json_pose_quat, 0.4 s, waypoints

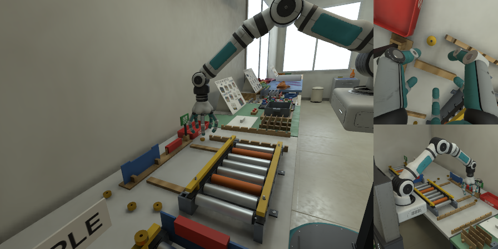R 692 69 93, 0 0 -100, -86 50 0, 93, tips 0 -60 147, 50 -16 147, 30 42 147, -30 41 147, -51 -17 147. Base. Camera 294 873 421, 50 -81 -31, -86 -50 -8
{"arm": {"position": [0.692, 0.069, 0.093], "rotation": [0.002, 0.498, -0.867, 0.000], "gripper": 0.093, "thumb": [0.000, -0.060, 0.147], "index": [0.050, -0.016, 0.147], "middle": [0.030, 0.042, 0.147], "ring": [-0.030, 0.041, 0.147], "little": [-0.051, -0.017, 0.147]}, "base": [0.000, 0.000, 0.000]}

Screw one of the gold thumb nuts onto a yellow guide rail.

{"arm": {"position": [0.728, 0.018, 0.065], "rotation": [0.000, 0.435, -0.901, 0.000], "gripper": 0.060, "thumb": [0.000, -0.045, 0.147], "index": [0.032, -0.010, 0.147], "middle": [0.019, 0.027, 0.147], "ring": [-0.019, 0.026, 0.147], "little": [-0.033, -0.010, 0.147]}}
